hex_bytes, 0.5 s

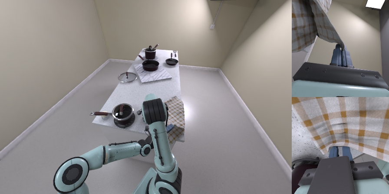R 3 707 445, -16 98 -14, 67 0 -74, 16. L 164 576 319, 79 11 60, 9 -99 7, 5. Camera 1623, 0 69 72, 100 0 0

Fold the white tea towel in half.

81973F7F9800800800D428438947EE800800800FFB
